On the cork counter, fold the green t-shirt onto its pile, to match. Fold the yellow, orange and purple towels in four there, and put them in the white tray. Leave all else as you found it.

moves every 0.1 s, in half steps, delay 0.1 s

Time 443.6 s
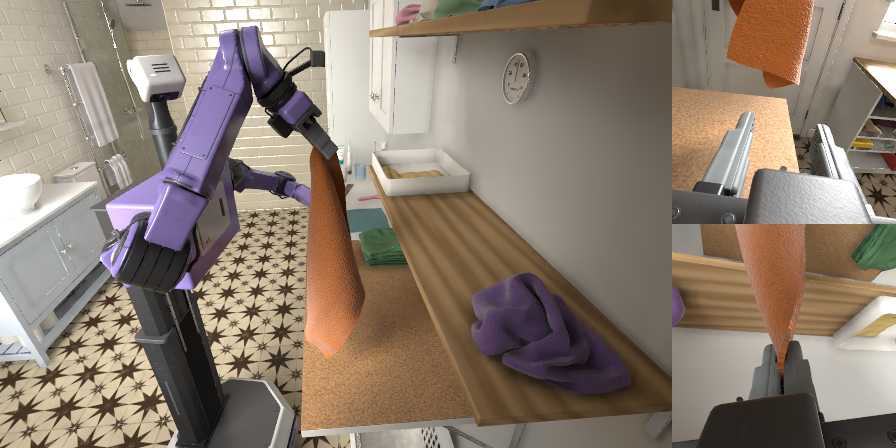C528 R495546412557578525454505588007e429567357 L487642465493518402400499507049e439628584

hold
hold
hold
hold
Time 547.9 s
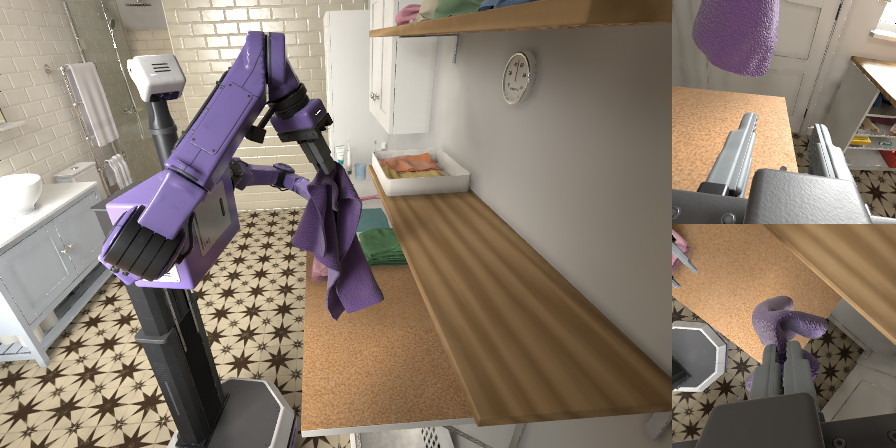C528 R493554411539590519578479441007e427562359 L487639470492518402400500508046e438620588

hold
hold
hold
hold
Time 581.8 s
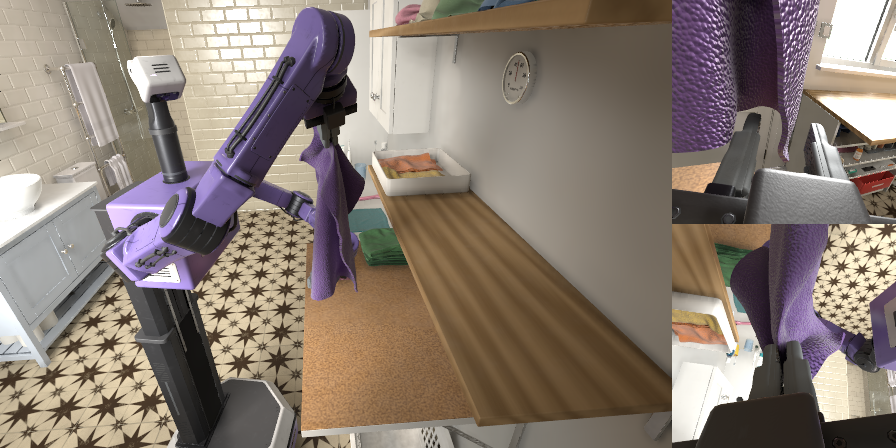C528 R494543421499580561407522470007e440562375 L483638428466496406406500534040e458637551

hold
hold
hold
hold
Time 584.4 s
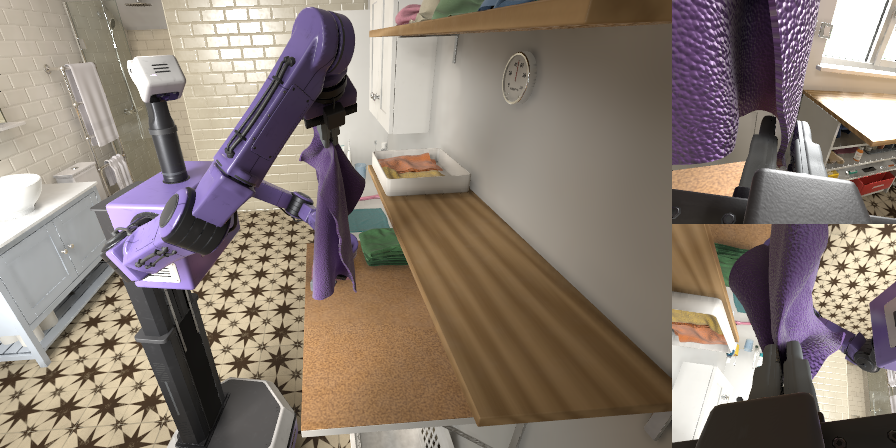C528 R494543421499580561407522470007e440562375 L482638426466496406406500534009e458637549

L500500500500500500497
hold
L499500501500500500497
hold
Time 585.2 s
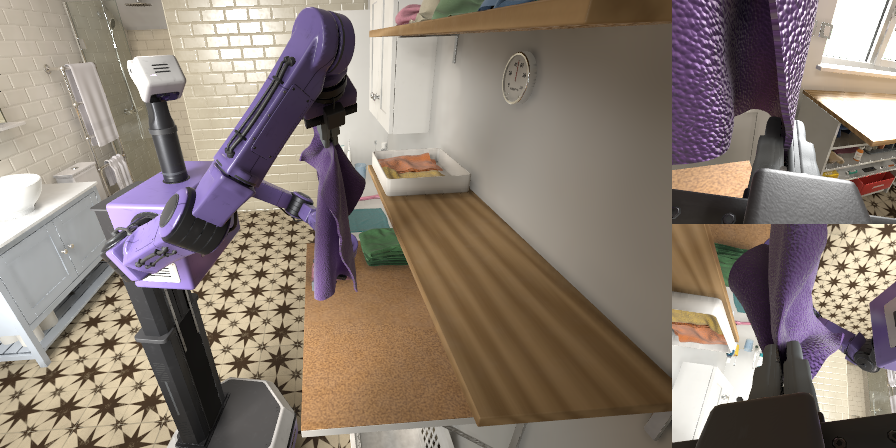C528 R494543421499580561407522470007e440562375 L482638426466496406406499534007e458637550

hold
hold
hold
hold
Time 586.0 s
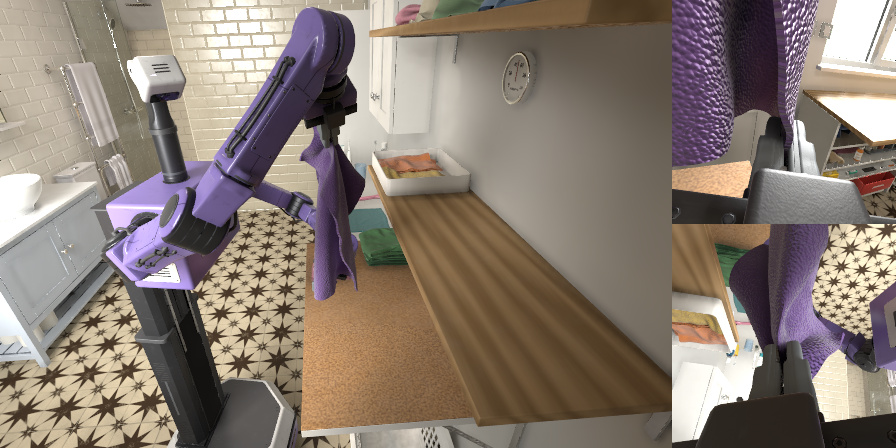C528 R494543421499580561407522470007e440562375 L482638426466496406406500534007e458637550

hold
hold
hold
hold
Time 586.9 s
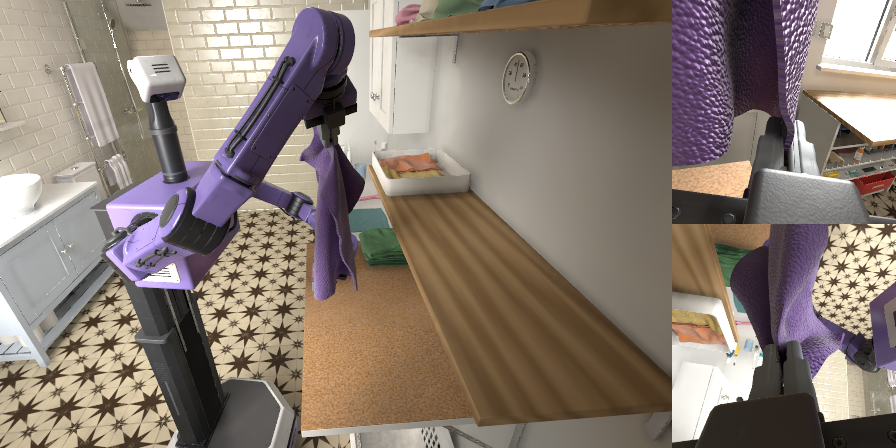C528 R494543421499580561407522470007e440562375 L482638426466496406406500534007e458637550

hold
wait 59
R499506501501506504500 L496494520503498497500
R499512501501514510500 L494486541507498496500
R499522501503522519500 L489476566512496495500
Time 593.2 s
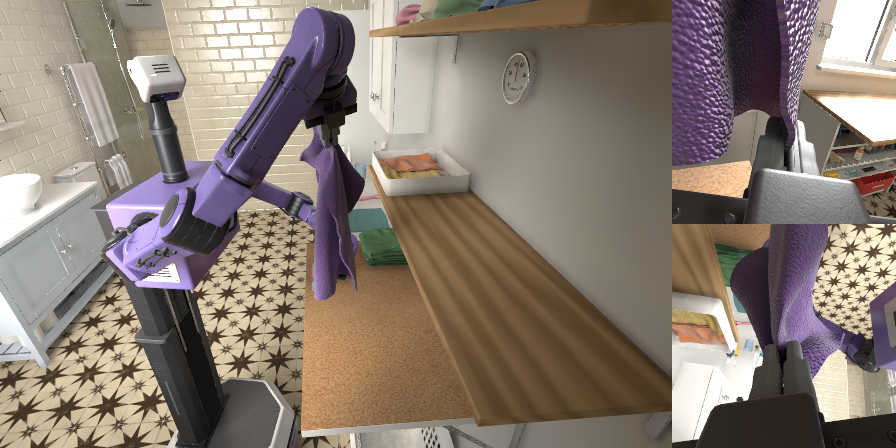C528 R494543421500580561407522471007e440562374 L482638426466496406406500534007e458637550

R497526503504528523500 L487468579514496495500
R496530501504532526500 L487462584514496495500
R496530501504534526500 L487458581516496494500
R497532500506534527500e501532475 L488456576516496494500
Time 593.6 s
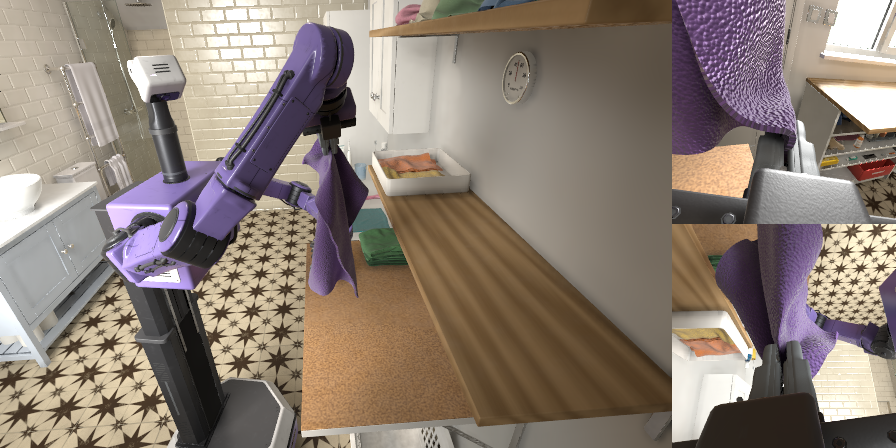C528 R494548422500578562401510486007e440567370 L480633439469505405405500531007e456630564

R499532499506534527500 L489454569516496494500
R497532500506532527500 L492452563516496494500
R497530500504532529500 L495452561517496495500
R499532501504534529500 L496450555517496495500
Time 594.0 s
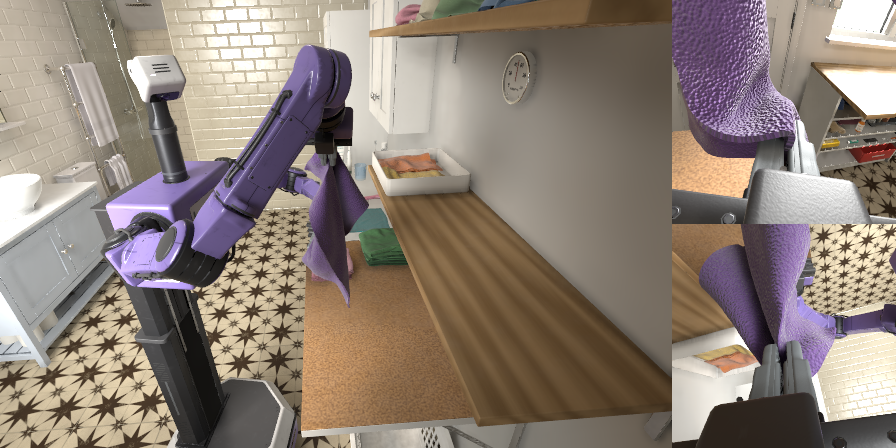C528 R493554421500576565401492509007e439573364 L478624453473517405404501528007e450617579

R497530500504534526500 L496450549516494494500
R497532500504534526500 L498450542516494494500
R497530500504534526500 L497452538516496494500
R497532500506534527500 L498452534516496494500
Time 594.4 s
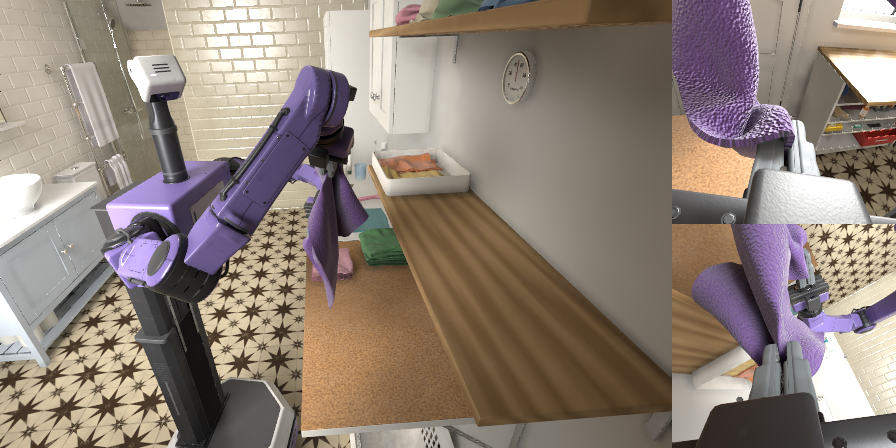C528 R493559422501575566406477527007e437576361 L477616461476526406403501525007e447610584

R499532501506534527500 L501454531516496494500
R499532501506534527500 L503454527516494494500
R500530500503534527500 L502456523516494494500
R497530500503532527500e487518482 L500458521517494495500e500476506
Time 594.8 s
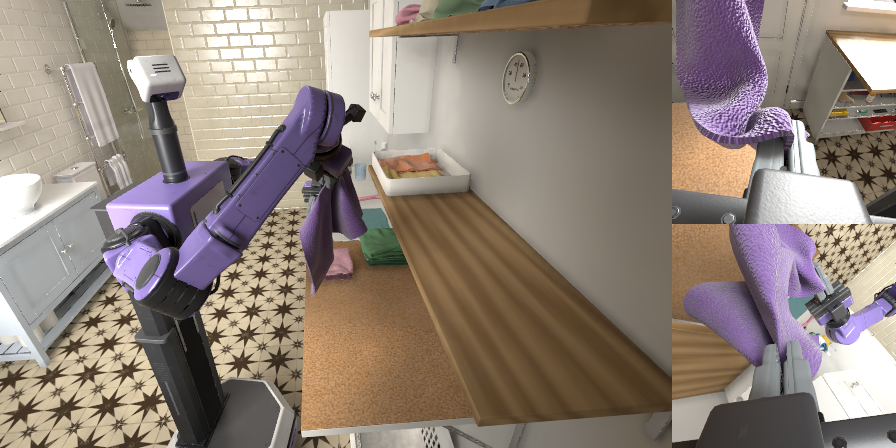C528 R493566422503573568421460546007e433580355 L477607467481538409402503522007e445602588

R497530500506532527500 L502460520519494494500
R497532500507532529500 L503462516517494492500
R500532500505530530500 L504464513516496494500
R497532500507530532500 L502466511516496494500
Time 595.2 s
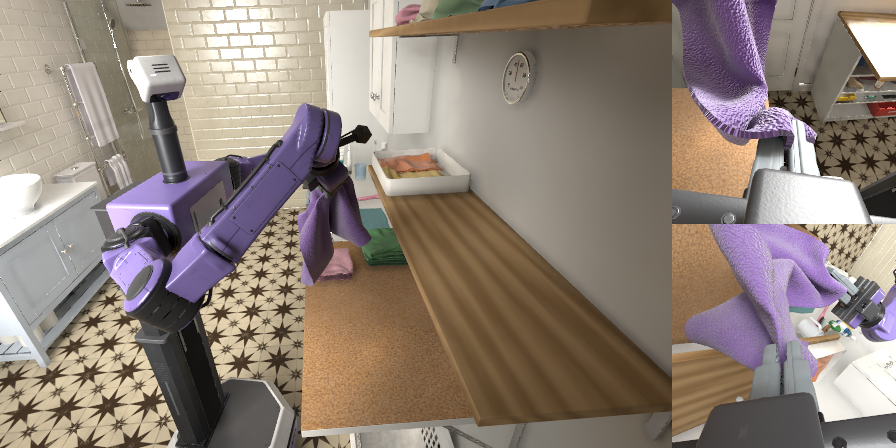C528 R492570422505572570437448558007e431583353 L478601471485547413402504519007e445598588

R496530501507528532500 L504466510516494494500
R497530500507530532500 L504468510516494494500
R499530501507528532500 L504468510516494494500
R499532501507530532500 L504470510516494494500
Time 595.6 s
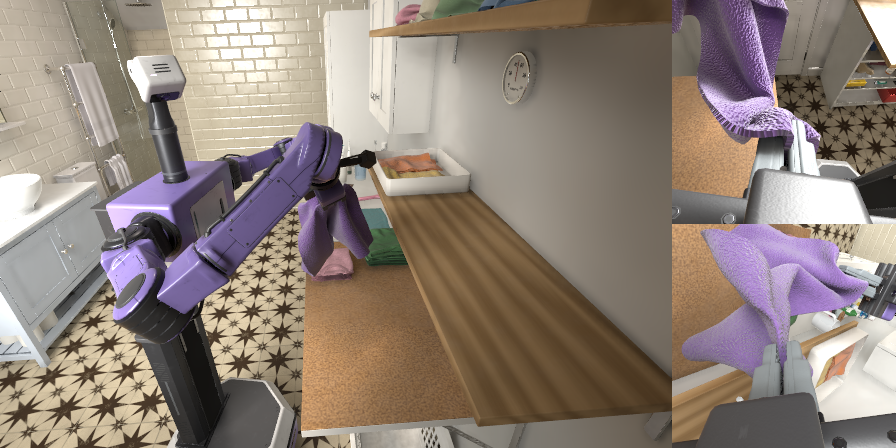C528 R492576422504570572460435565007e428585350 L478595473490556418401506516007e446594587

R499530501505528530500 L504472507516494494500
R499520499505518520500 L501482504
R499508499502508511500 L500492503506498497500
hold
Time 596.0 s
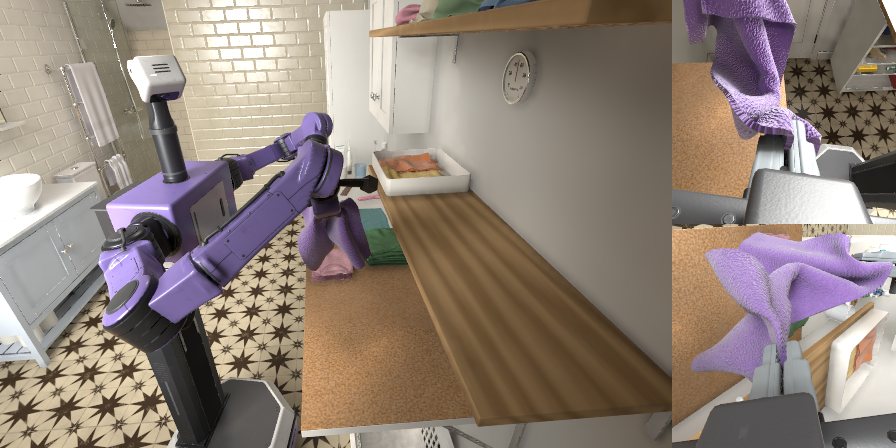C528 R492581422503567574483428567007e426586348 L479590474494564423401508514007e447589585

hold
hold
hold
R499510501504512510500 L501490501506498497500
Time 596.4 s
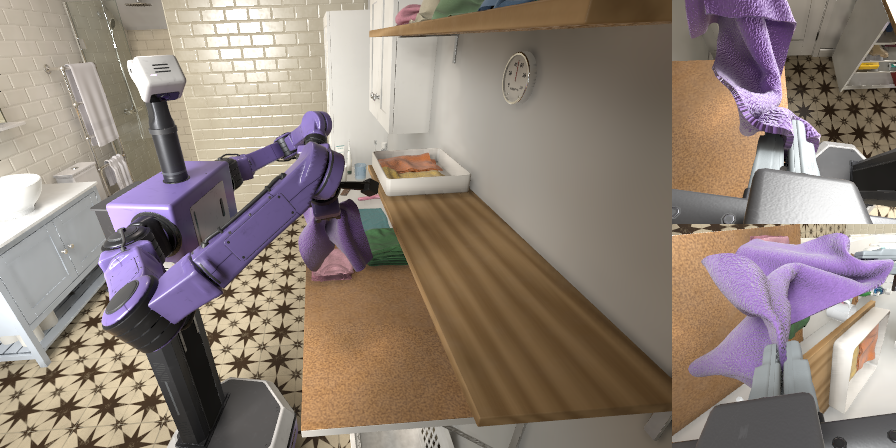C528 R492582422503568574484427567007e426586348 L479590474495564423401508514007e447589585

R499522501506522522500 L501480504512496495500
R497532500507528529500 L503472506516494494500
R496532498507528532500 L503472506517494495500
R497532500507528532500 L503472506517494495500
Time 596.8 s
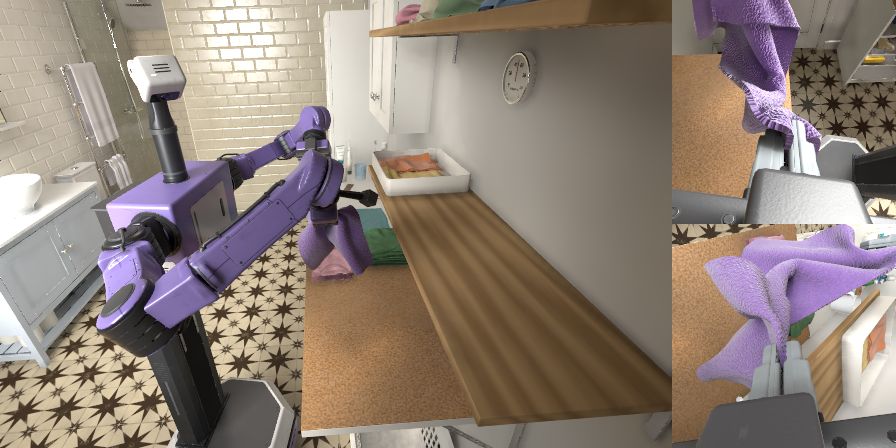C528 R492585422504566575502425566007e423588346 L479587475498569428401510512007e449585583

R499532501507528532500 L504470507516494494500
R499532501507528532500e485518489 L504470507516494494500
R499532501507528532500 L504468507516494494500
R497530500507528532500 L504468504516494494500
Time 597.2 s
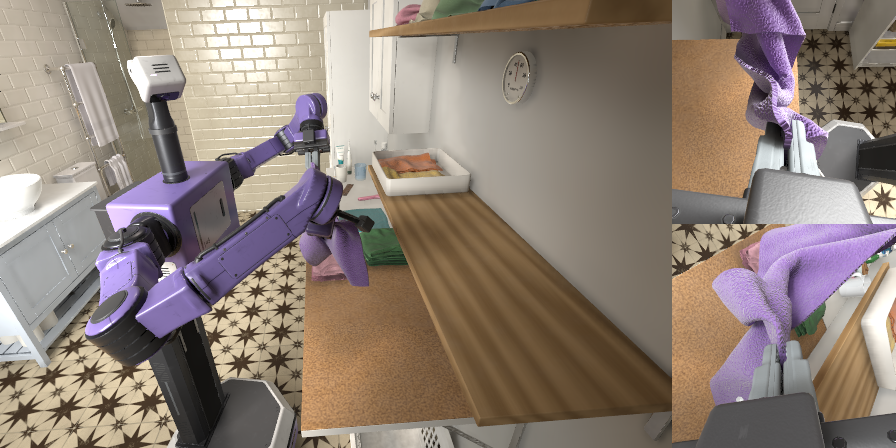C528 R491591423504564577524425561007e421589345 L480582476502575434401511510007e450580581

R497530500508528533500 L506466503517494492500
R497530500508528533500 L504464502517494492500
R497532503510526534500 L504462502517494492500
R497532500510524534500 L506460500516494494500
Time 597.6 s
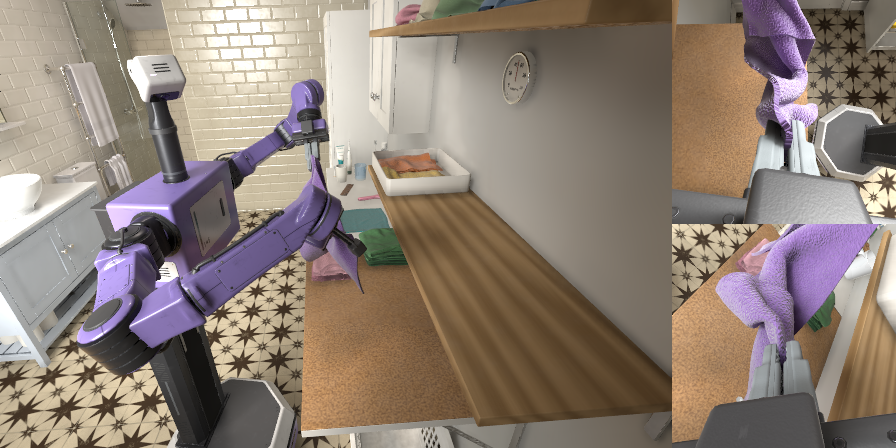C528 R491597423505561579552430550007e417592342 L481575477508582444401515508007e451571575

R497532500508524536500 L507460499516494494500
R499532501508524536500 L509456495516494494500
R499532501508524536500 L509454492516494494500
R499530501510524534500 L509452489516494494500
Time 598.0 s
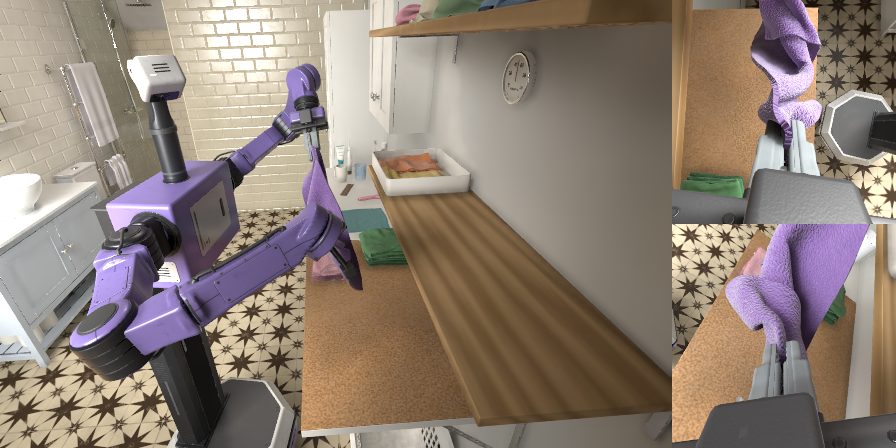C528 R491603423504557582572442537007e415593341 L482568477513587453402517506007e451563569

R497530500510524534500 L511452485516494494500
R497530500510524534500 L511450482517494492500
R497532500510524534500 L512450478517494492500
R497532500510524534500 L513448472517494492500
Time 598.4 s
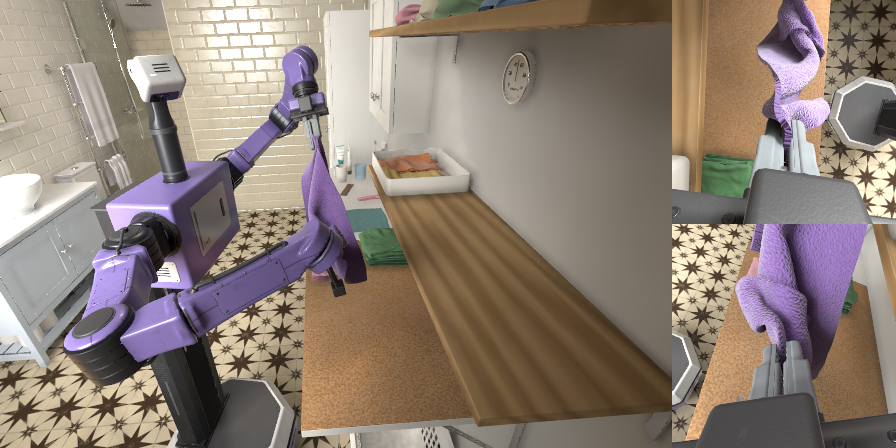C528 R490608423505554584588457522007e413594340 L484559474517591463402520505007e450553560

R497532500508524533500 L514448468516494494500
R497532500508524533500 L518448463516494494500
R499532501508526536500 L518448460516494494500
R499532501508526536500 L519448453516494491500
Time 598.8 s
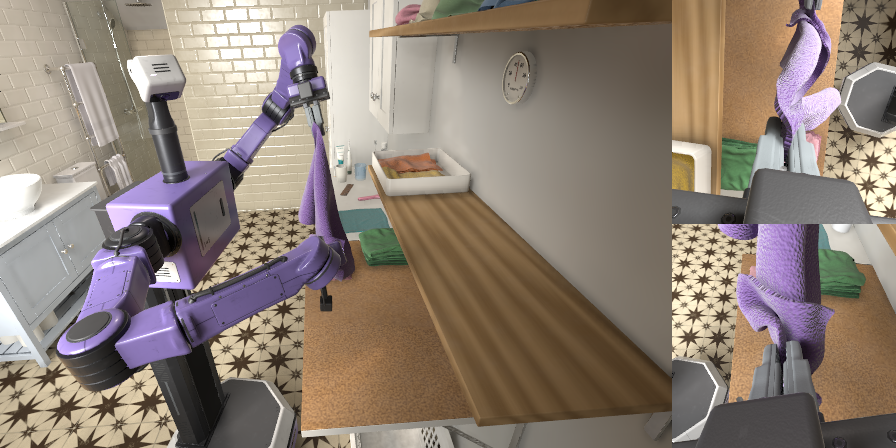C528 R490614423507550586597476507007e411595339 L487550468521594473403523504007e447544545

R499530501510524534500 L518450449515494492500
R497526500507520529500 L517458450513496494500
R497520500507516523500 L514468458512496495500
R499512501502510514500 L508480476
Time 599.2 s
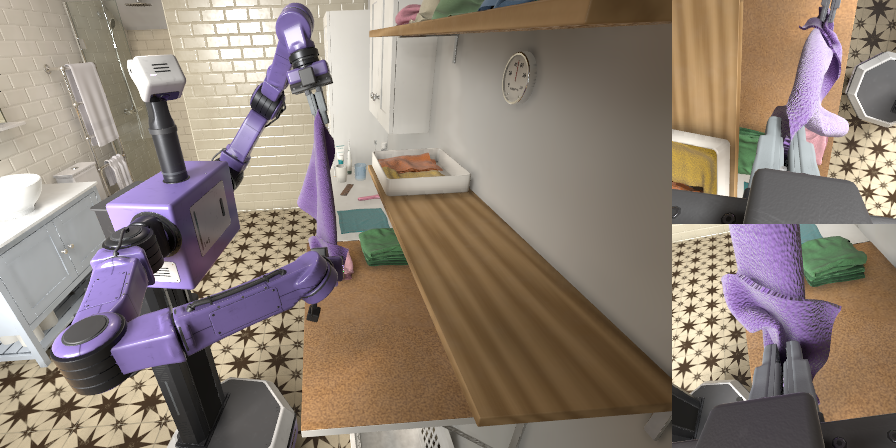C528 R490619423509547588600496492007e409596339 L490542459525595483403526503007e442538527

R499506501501504507500
hold
L501500504
hold
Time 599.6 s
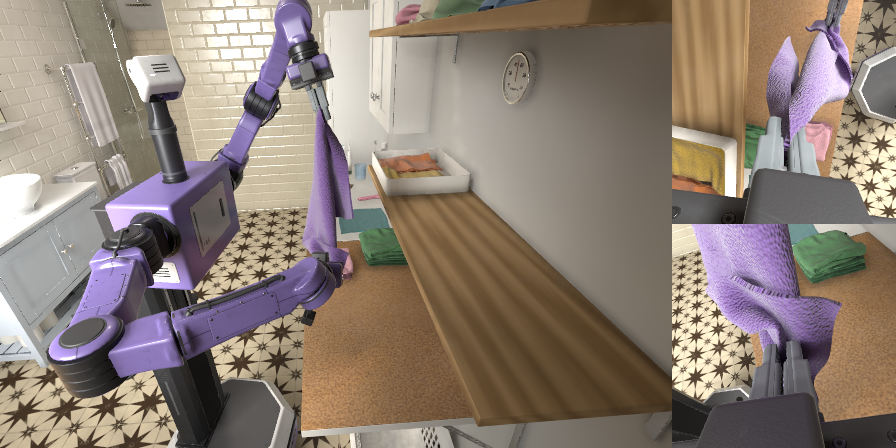C528 R489620423509547588599500489007e409596339 L491540457526595485404527503007e441537523

hold
hold
R500500500500500500539
hold
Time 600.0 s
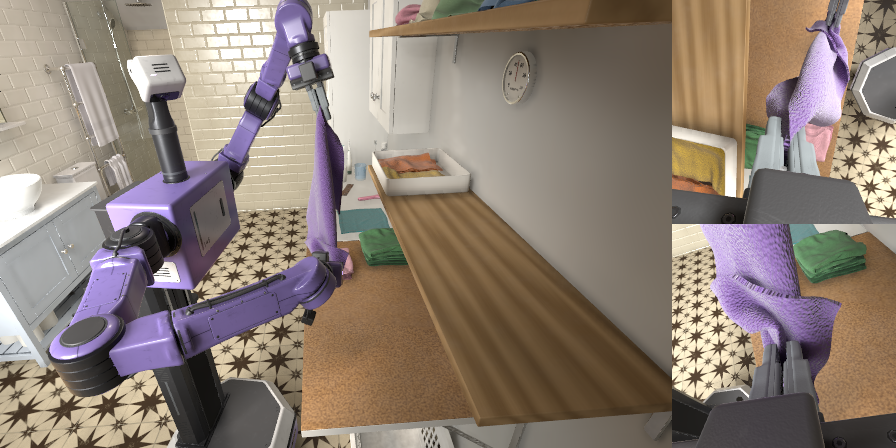C528 R489620423509547588599500489007e409596339 L491540457526595485404527503007e441537524

hold
hold
hold
hold
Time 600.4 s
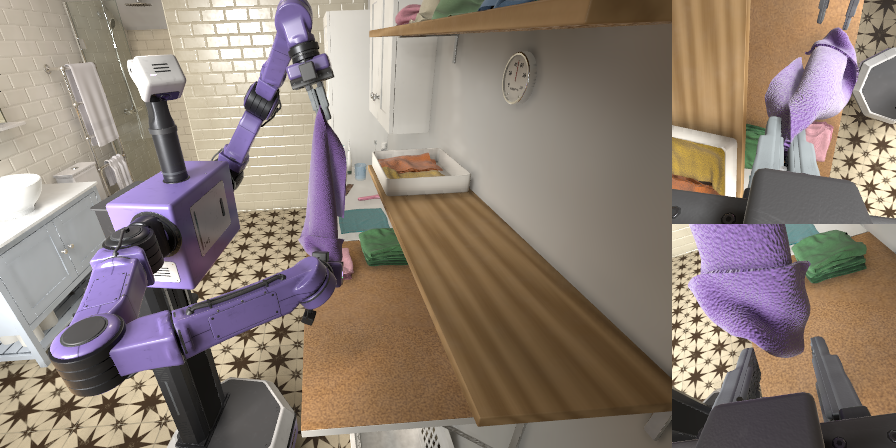C528 R490620423509547588599500489046e409596339 L491540457526595485404527503007e441537524

hold
R498492489
R497484473
R495474453e479502492
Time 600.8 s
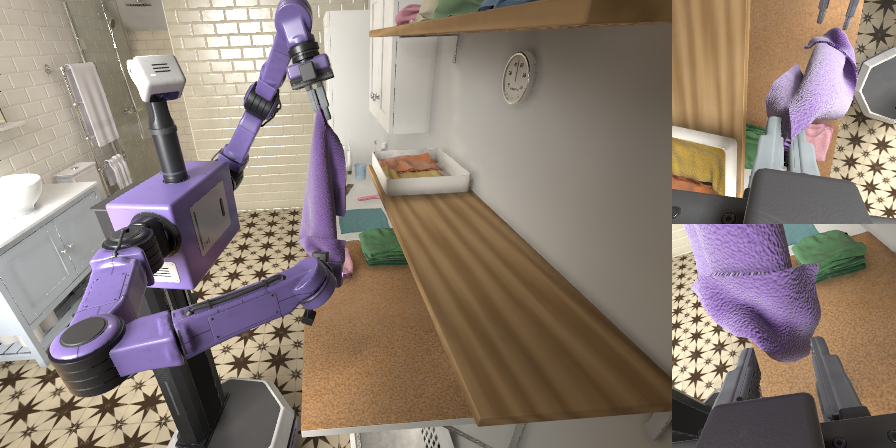C528 R489620422509547588599500489046e408596338 L491540457526595485404527503007e441537524

R493474442501500499500
R496494445510500499500
R498518453519500497500
R502542463527500497500
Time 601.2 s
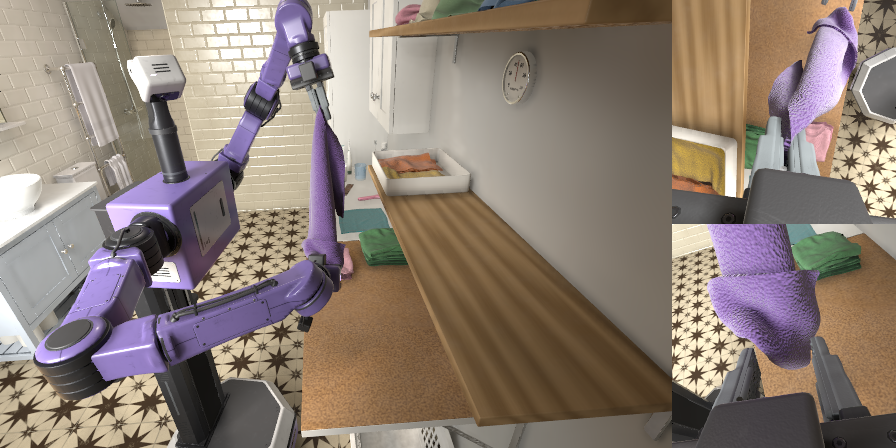C528 R489616414510545589599500489046e404597337 L491540457526595485404527503007e441537524

R505548466529500496500
R505552466530500497500
R503550465530500497500
R503550465530500497500
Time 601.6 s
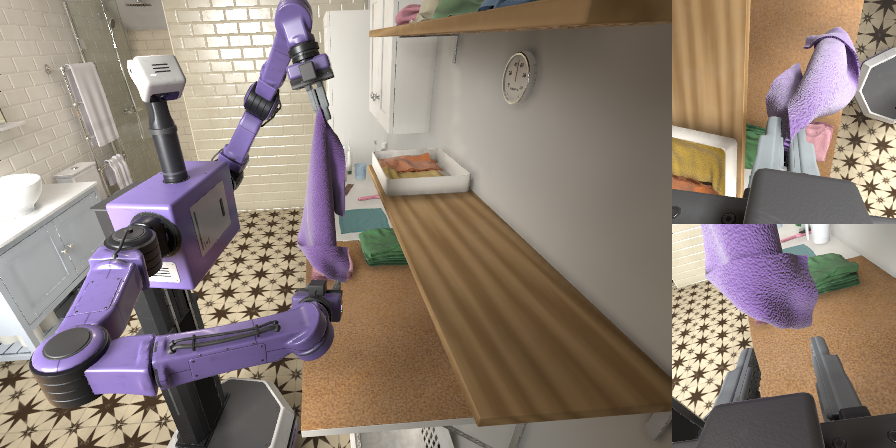C528 R489624407510530595599500489046e402600337 L491540457526595485404527503007e441537524

R502548466529500496500
R501542472524500497500
R501534477520500498500
R502520487
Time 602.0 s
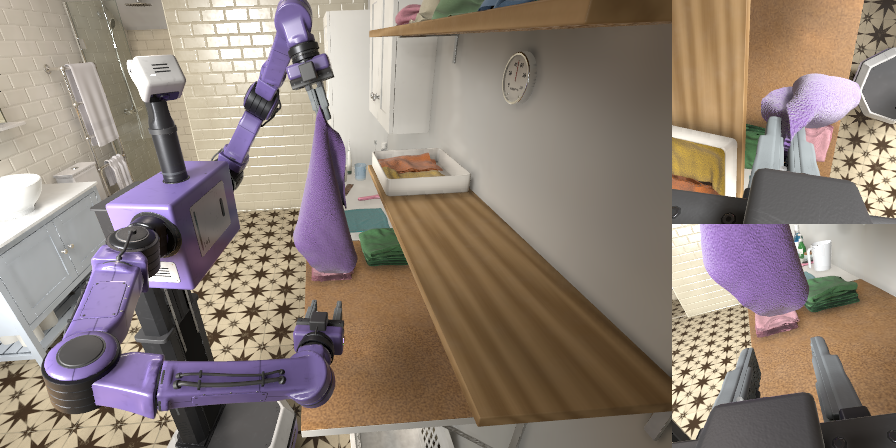C528 R490633401511512599599500489046e403604337 L491540457527595485404527503007e441537524

hold
hold
hold
hold
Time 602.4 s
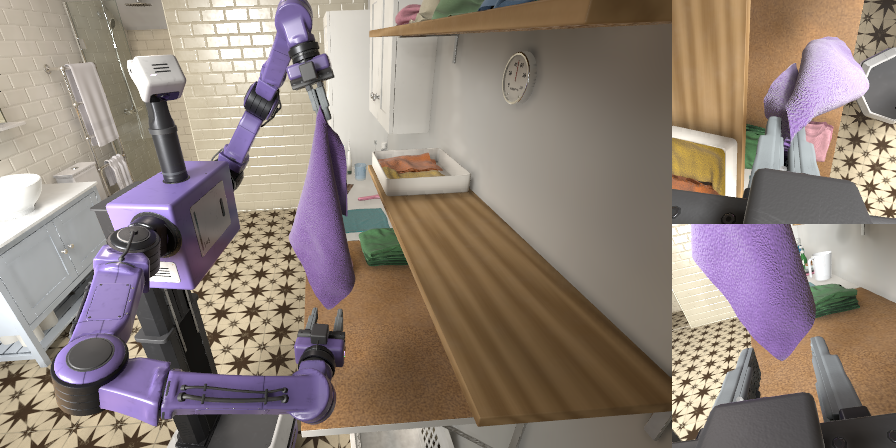C528 R490635399511507599599500489046e404606338 L491540457526595485404527503007e441537524

hold
hold
hold
hold
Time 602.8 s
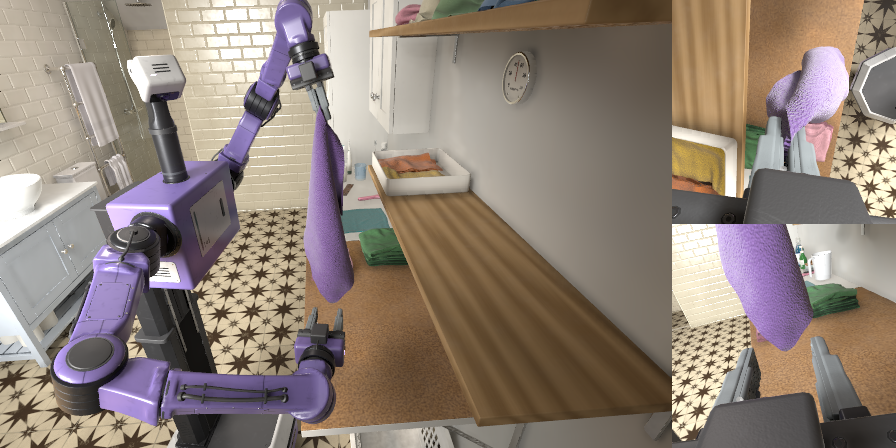C528 R490635399511507599599500489046e404606338 L491540457526595485404527503007e441537524

hold
hold
hold
hold
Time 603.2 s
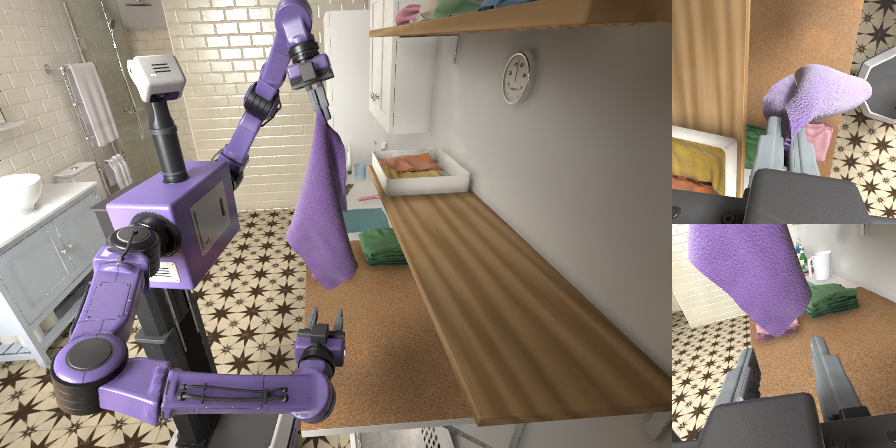C528 R490635399511507599599500489046e404606338 L491540457527595485404527503007e441537524

hold
hold
hold
hold
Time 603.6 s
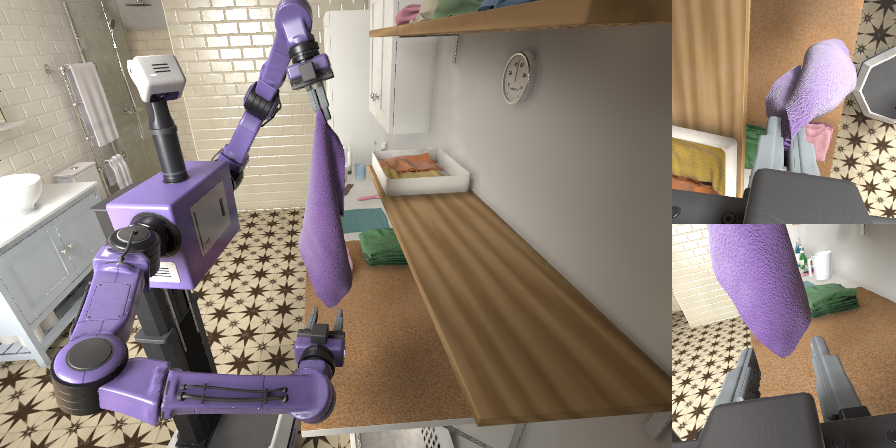C528 R490635399511507599599500489046e404606338 L491540457527595485404527503007e441537524

hold
hold
hold
hold
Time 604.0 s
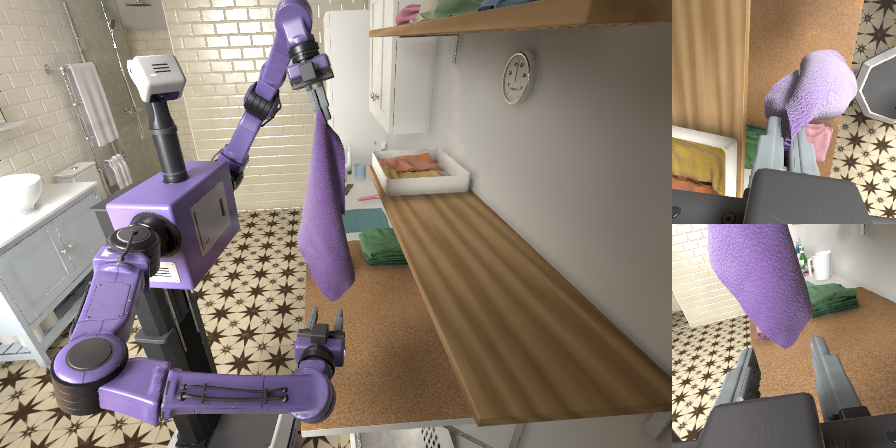C528 R490635399511507599599500489046e404606338 L491540457527595485404527503007e441537524

hold
hold
hold
hold
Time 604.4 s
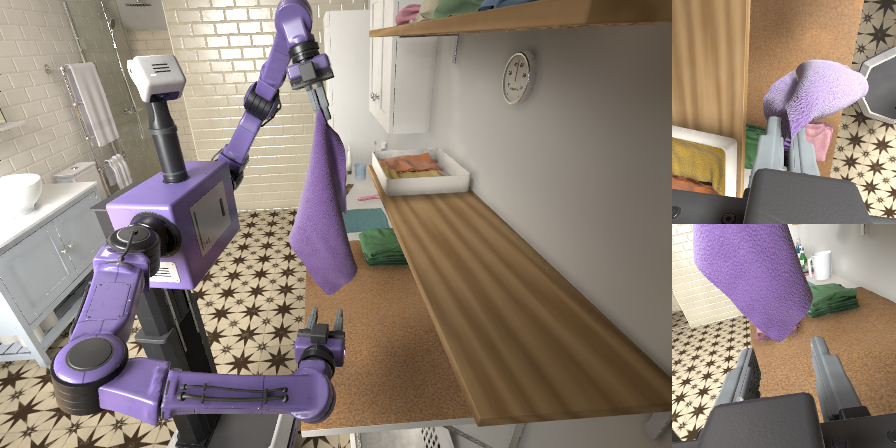C528 R490635399511507599599500489046e404606338 L491540457527595485404527503007e441537524

hold
hold
hold
hold
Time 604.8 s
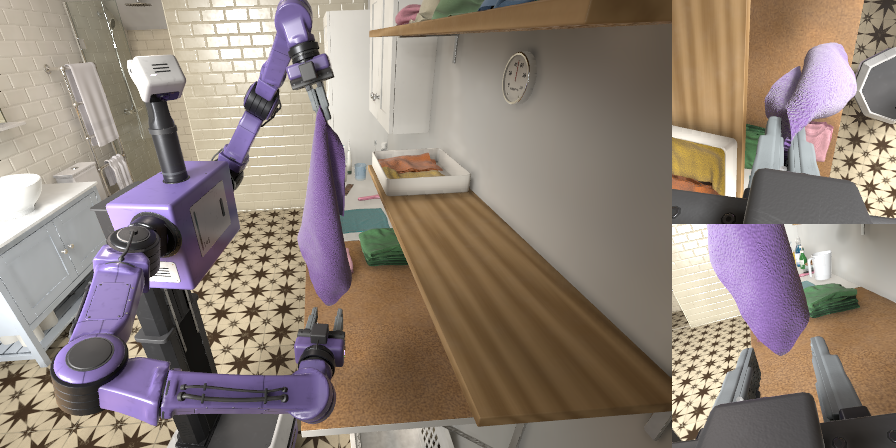C528 R490635399511507599599500489046e404606338 L491540457526595485404527503007e441537524

hold
hold
hold
hold
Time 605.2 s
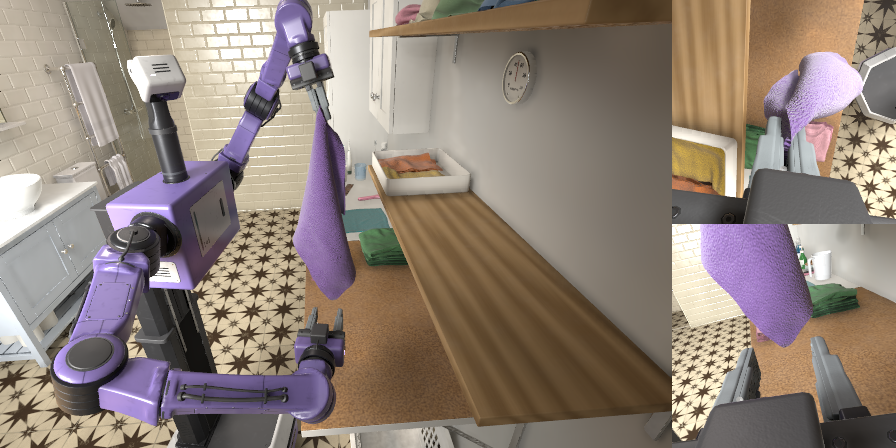C528 R490635399511507599599500489046e404606338 L491540457527595485404527503007e441537524

hold
hold
hold
hold
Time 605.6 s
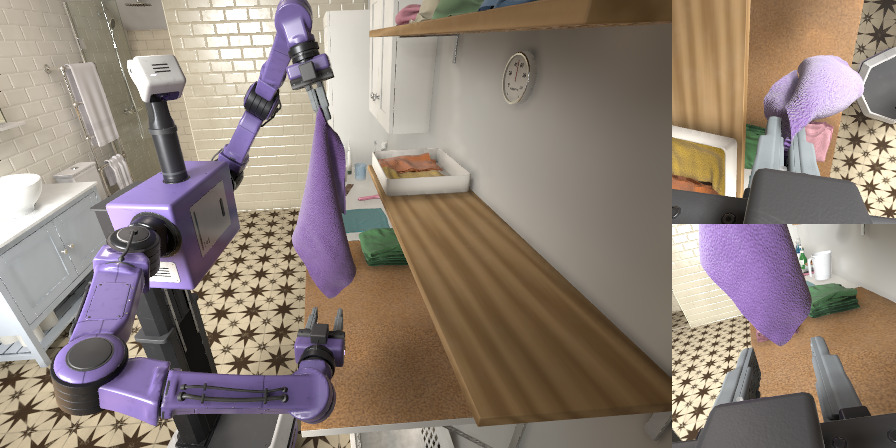C528 R490635399511507599599500489046e404606338 L491540457527595485404527503007e441537524

hold
hold
hold
hold
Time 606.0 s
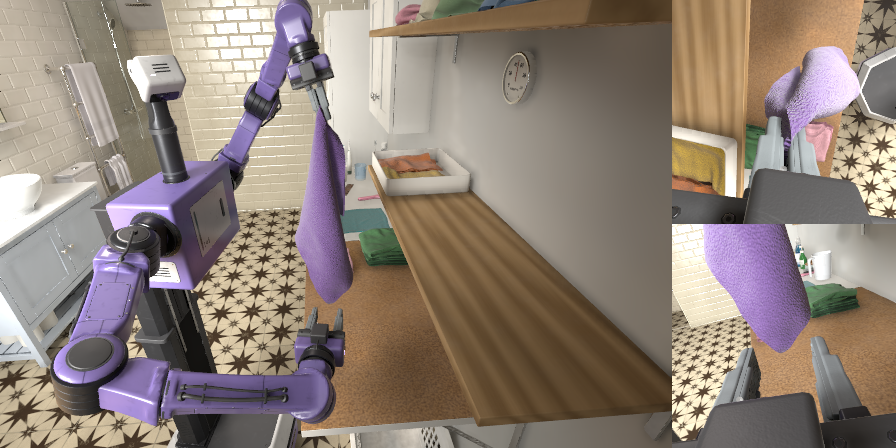C528 R490635399511507599599500489046e404606338 L491540457526595485404527503007e441537524

hold
hold
hold
hold
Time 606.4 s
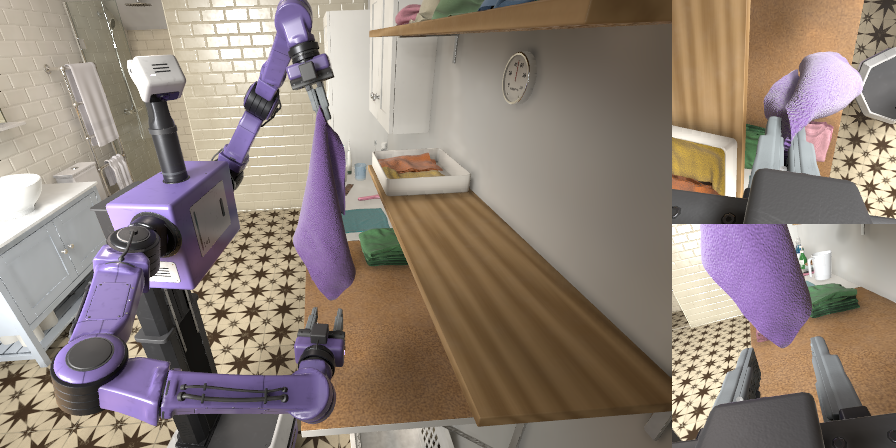C528 R490635399511507599599500489046e404606338 L491540457527595485404527503007e441537524

hold
hold
hold
hold
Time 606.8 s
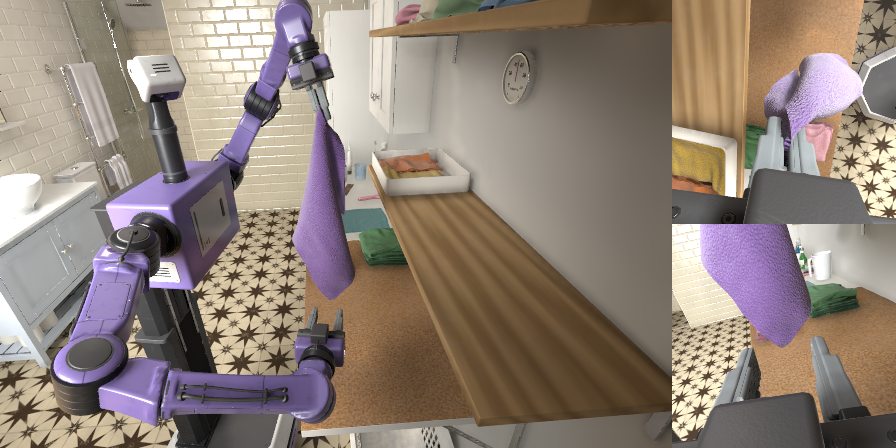C528 R490635399511507599599500489046e404606338 L491540457526595485404527503007e441537524

hold
hold
hold
hold
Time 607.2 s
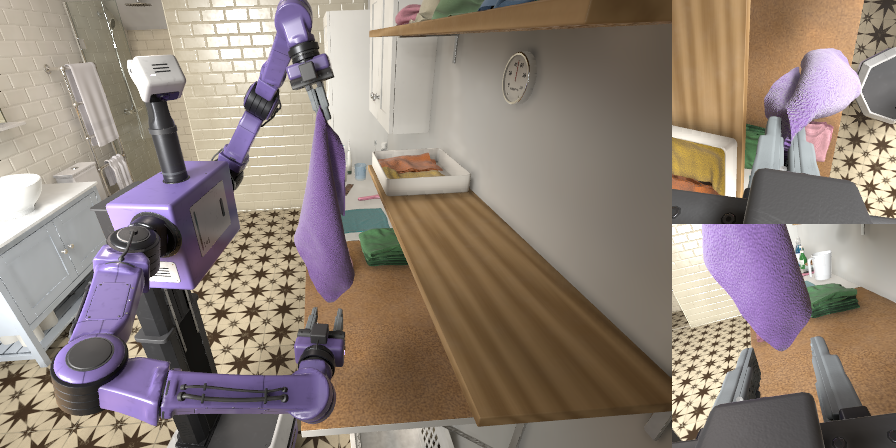C528 R490635399511507599599500489046e404606338 L491540457527595485404527503007e441537524

hold
hold
hold
hold
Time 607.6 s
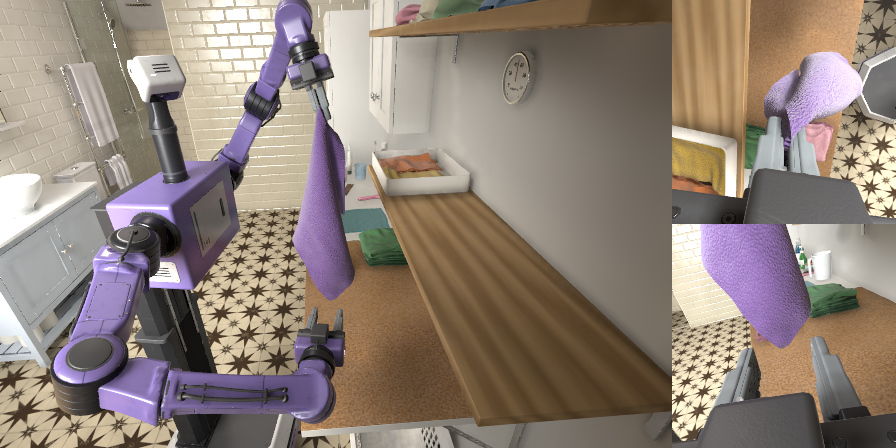C528 R490635399511507599599500489046e404606338 L491540457526595485404527503007e441537524

hold
hold
hold
hold
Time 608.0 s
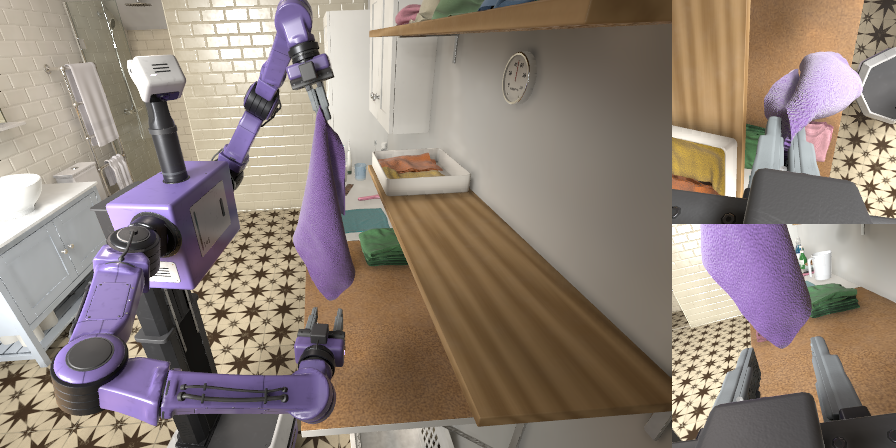C528 R490635399511507599599500489046e404606338 L491540457526595485404527503007e441537524

hold
hold
hold
hold
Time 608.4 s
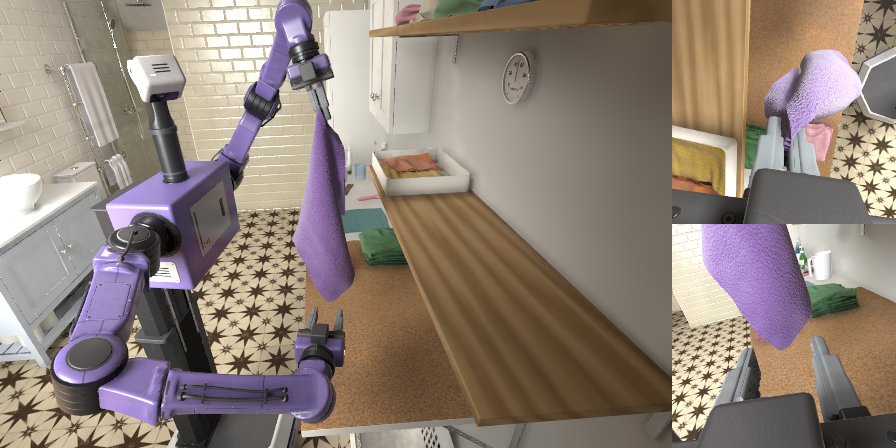C528 R490635399511507599599500489046e404606338 L491540457526595485404527503007e441537524

hold
hold
hold
hold
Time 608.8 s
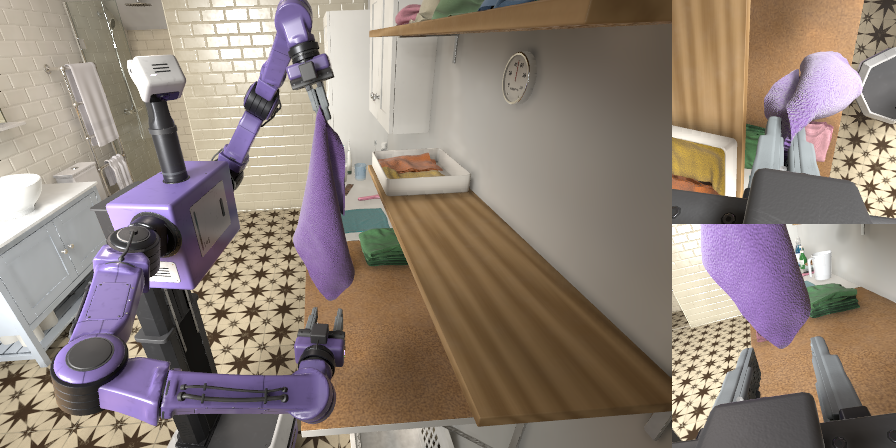C528 R490635399511507599599500489046e404606338 L491540457526595485404527503007e441537524

hold
hold
hold
hold
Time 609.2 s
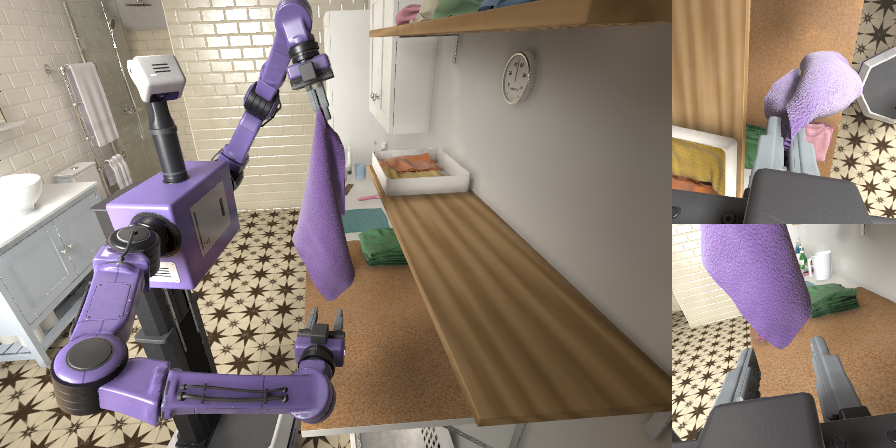C528 R490635399511507599599500489046e404606338 L491540457526595485404527503007e441537524

hold
R499502501 L500498503497494500500
R499504501 L501498504496488498500
R499506501 L503498506494480500500
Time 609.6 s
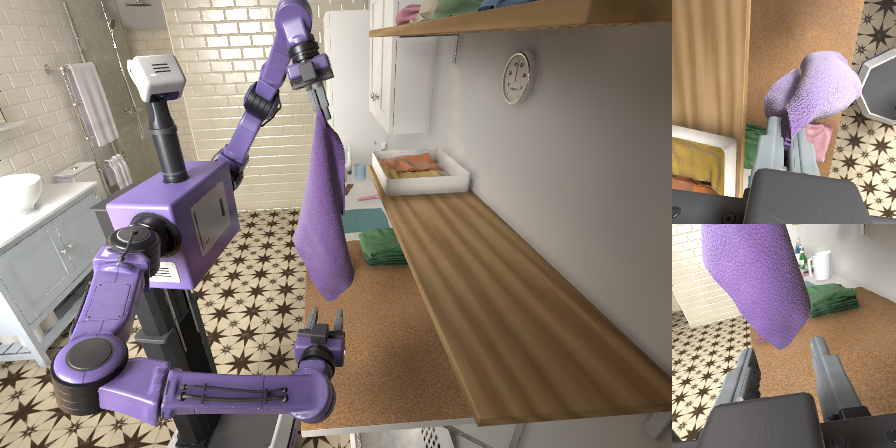C528 R490635400511507599599500489046e404606338 L491540458527595485404527500007e441537524

R497506503497502500500 L503500506493474501500
R497506503 L503500506490470501500
R497508503 L503500506490468501500
R498508504497500500500 L501498507490468501500
